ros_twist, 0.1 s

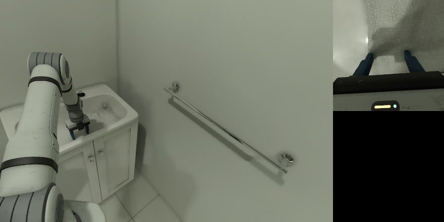R 630 178 719, -1 0 -100, 70 -71 0, 70. Camera -71 -216 1532, 78 -9 -62, 2 -99 16

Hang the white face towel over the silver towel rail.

twist: {linear: {x: 0.004, y: 0.002, z: -0.014}, angular: {x: 0.00, y: 0.00, z: 0.00}}
gripper: {position: 0.070}
